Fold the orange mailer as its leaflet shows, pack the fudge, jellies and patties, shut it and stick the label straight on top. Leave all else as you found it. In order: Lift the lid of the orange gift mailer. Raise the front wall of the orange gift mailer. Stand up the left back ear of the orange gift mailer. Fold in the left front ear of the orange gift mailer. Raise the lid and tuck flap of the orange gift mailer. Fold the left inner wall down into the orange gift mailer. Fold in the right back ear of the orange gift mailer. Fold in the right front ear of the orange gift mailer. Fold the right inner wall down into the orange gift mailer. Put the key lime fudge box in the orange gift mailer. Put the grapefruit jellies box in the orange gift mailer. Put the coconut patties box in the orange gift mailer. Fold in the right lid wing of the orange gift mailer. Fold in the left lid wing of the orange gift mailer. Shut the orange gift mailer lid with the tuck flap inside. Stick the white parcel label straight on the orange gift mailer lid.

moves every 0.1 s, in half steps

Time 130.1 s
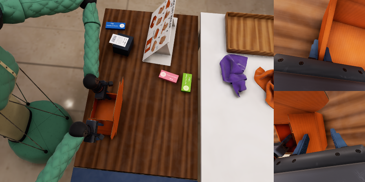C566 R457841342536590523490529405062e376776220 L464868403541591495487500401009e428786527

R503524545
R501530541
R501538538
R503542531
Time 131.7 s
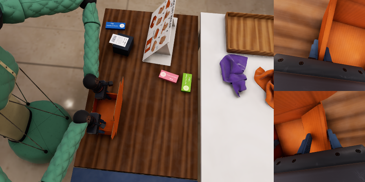C566 R458857349540592502490507401037e390786233 L464868403542591495488501401009e428786527

R496542496487500493490
R494532489504496496490
R496514487517492497490
R496502490516492499474
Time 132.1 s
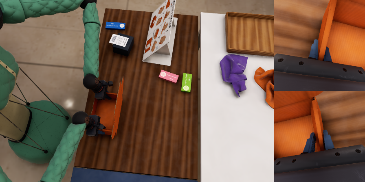C566 R458862347544590502491506401022e387788232 L464868403542591495488500401009e428786526

hold
R496504499
R497504500497498500500
R496506501487502501500
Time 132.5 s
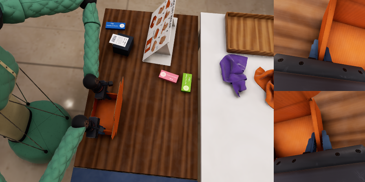C566 R458862347544589506492510401016e385787230 L464868403542591495488501401009e428786526

R496506501479506501500
R499506501482506501500
hold
R497506506
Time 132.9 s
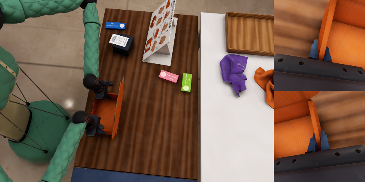C566 R458862346544590494488500401009e390788234 L464868403542591495488501401009e428786526

hold
hold
R497502506500498500511
R497500506
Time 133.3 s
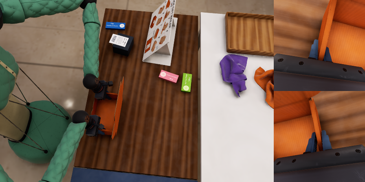C566 R457862346544590494488500401020e390788234 L464868403542591495488500401009e428786526

hold
hold
R497502500
R497506500503498500493
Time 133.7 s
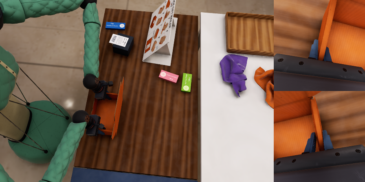C566 R457863347544590495489500401020e390788234 L464868403542591495488500401009e428786526

R497504500508496500500
R497500500514492497491
R499498501517490497492
R499496504517490497493
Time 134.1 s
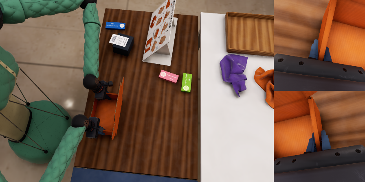C566 R457863346545589504492508401013e386788231 L464868403542591495488500401009e428786526

R499496504514492497493
R497496506511492497493
hold
R499496507510492499500
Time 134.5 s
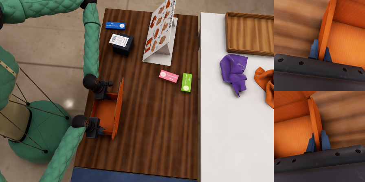C566 R457863346545589504491508401013e385788230 L464868403542591495488500401009e428786526

R499498507506494500500
R499498507497498500500
R497498508493500501500
R497498508490502501500 L501510499499500496500
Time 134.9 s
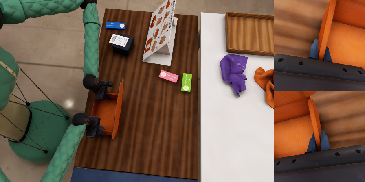C566 R458863345544590496489501401010e388788232 L464868403542591496489501401009e428786526

R497498508493502501500 L501510499
R497498508500500500495
R497500508
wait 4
R497510508500498500507 L501500499499500496518
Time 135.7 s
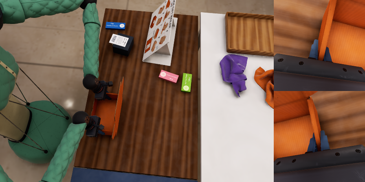C566 R457863345544590494488500401008e389788234 L464868403542591496488501401009e428786526

R497522508 L501484499
R497528508 L499444499
R496534507500500500507 L494400497496500496517
R497530503501500501500 L492388503499498499500
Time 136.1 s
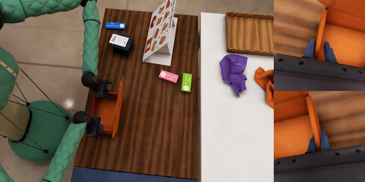C566 R457866347544590495489500401009e390790235 L463858403543590495488500401027e429781528

R497528500 L491390511500496503511
R499526499 L491416534499490513500
R499528499 L494442557499482524511
L496466569499478530500
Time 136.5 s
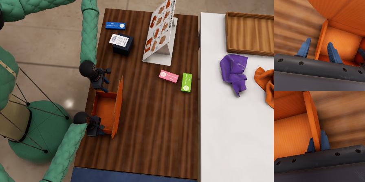C566 R457868347543590495489500401010e390791235 L461840410535594497496498400049e427772535

L498482564500478528500
R500522497 L498492541500486517500e487482521
Le497492506
hold
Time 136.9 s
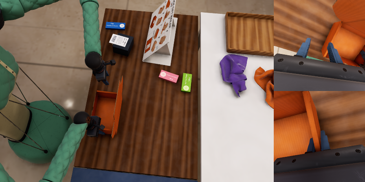C566 R457868347542590495489500401009e389791235 L461837419523597499506498400049e423768541

L500498497501500501500
R500522497
L500496500500500500500
R500520497500500497518 L499496504499498501510
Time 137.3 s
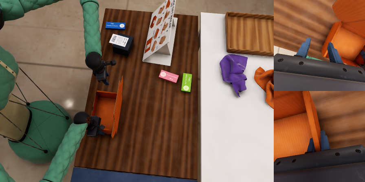C566 R457868347542591495489500401009e390791235 L461837418522598500507498400049e423768541

R500506497 L500492528499490513500
R500486497 L503486554500480523519
R499446499 L513480566499472524500
R494408500e511458489 L524476564497470523506
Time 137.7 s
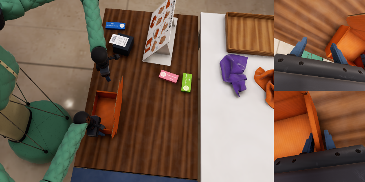C566 R457864347543590495489500401027e390789234 L463835428509600501520499402068e419766547

R489392500 L542472554497468517500
R487394496500502500505 L561470544499464510504
R480414486508508506500 L573472534500462506500
R473434473516516513505 L583472530500462503504e517486486
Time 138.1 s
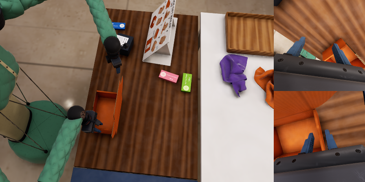C566 R454842346542591496486502401032e389779230 L475830438500600500544500410078e417763549

R469458463520522517500 L585472526500462500500
R468474462523524517506 L586470527501462499504
R466482463524522518500 L585470528501462499500
R468482465523522517505 L578472527501464499500
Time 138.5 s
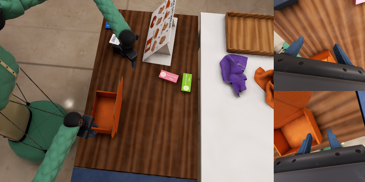C566 R448836338530595505469515406043e379775221 L494824444499600500568500427086e420760547

R468484465523522517500 L548482517501478499500
R468484465521522518505
R468482465521522518500
R469480466523522517506 L497498500499500499500
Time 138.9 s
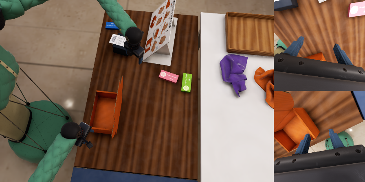C566 R442832331519597517452524416053e366771213 L501822447500600500575501434086e421759545

R469482466523522517500
R469482466521522518505
R470482465521522518500
R470480465523524517506
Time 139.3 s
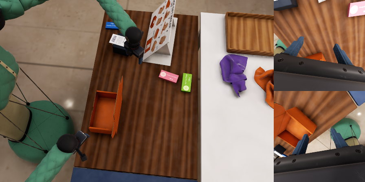C566 R435829323510595530435529430064e353766207 L501822447500600500575500434086e421759545

R470480467523522517500
R472480469521520516500
R482488482513512510500
hold
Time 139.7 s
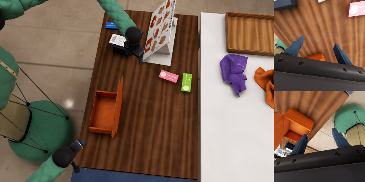C566 R430825316505591542423530444070e341762203 L500822446500600500575500434086e421759545

R499498501
hold
hold
B504497500
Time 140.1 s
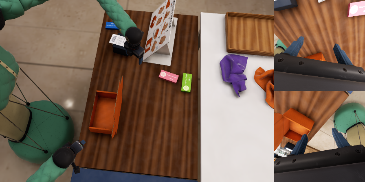C566 R430826316505591542423530444070e341762203 L501822446500600500575500434086e421759545

B510493500
B517488501
B523484501
B527481501
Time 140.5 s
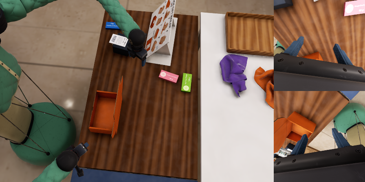C566 R436825312505591542423530444070e347762197 L507822442500600500575500434086e427759540

R499498499 B530479500
B532478500
B531479501
B527482501
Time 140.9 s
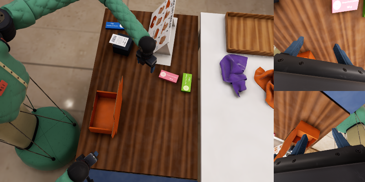C566 R449826301505591542423530444070e359762187 L519822431500600500575500434086e439759530

B523484500
B517488500
B510493500
hold
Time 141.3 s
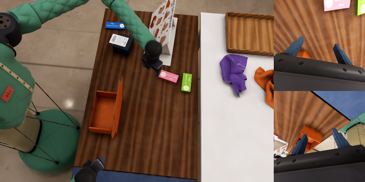C566 R456826295505591542423530444070e366761181 L526822426500600500575500434086e445759525

hold
L497496503
hold
hold
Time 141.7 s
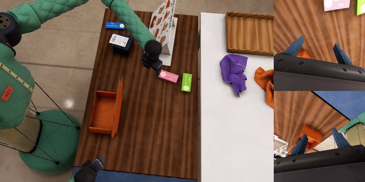C566 R455825296505591542423530444070e366761181 L525822426500600500575500434086e446759524

hold
hold
hold
R497496503500502500500
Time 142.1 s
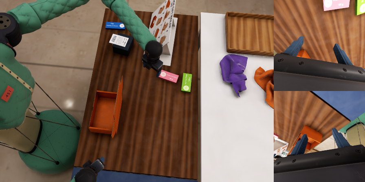C566 R456825295505591542423530444070e367762181 L526822425500600500575500434086e446759524

hold
R499498501500500500500 L503498503500498500500
L538508504500488500500
L581516507500478500500
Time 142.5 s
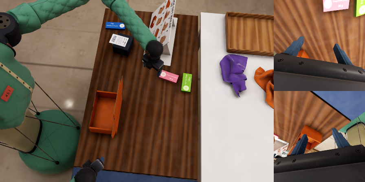C566 R456825295505591542423530444070e367762181 L529823426500600500577500437086e447760523

L605522509500472500500
L609522510500470500500
L609522510500468497500
L605520512500470497500
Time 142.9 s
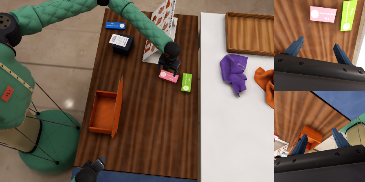C566 R456826295505591542423530444070e367762181 L552828428499600500589500455086e456763511

L606520513501470499500
L607524512501470499500
L603534510500470497500
L593550512500474497500
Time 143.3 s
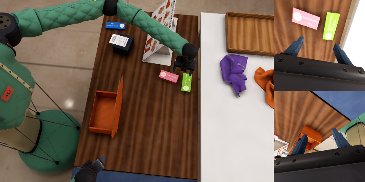C566 R456826295505591542423530444070e366761181 L575834430499600500597501475086e466765495

L569572510501484499500
R497496503 L541588507
L517564506501498496500
hold
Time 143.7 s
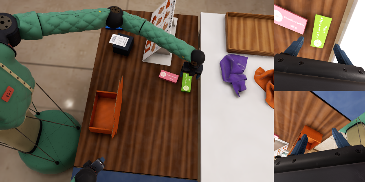C566 R456826295505591542423530444070e366761181 L586850431499600500598501483086e470772482

hold
hold
L497500503500500500500
L499500501
